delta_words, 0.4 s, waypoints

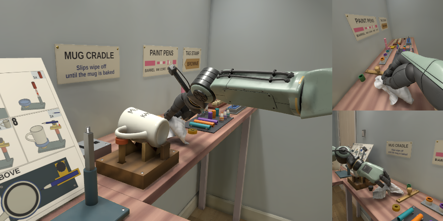R 17 217 816, -61 69 40, 51 -5 86, 0, tips 19 49 149, 30 57 149, 8 63 152, -14 50 69. Base. Camera 299, 1 23 97, 100 -3 0

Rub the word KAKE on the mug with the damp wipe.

R left 16 up 67 near 37 tipnear 12 ccw 1 tipleft 2t503522491i497492497m498486493r500501498
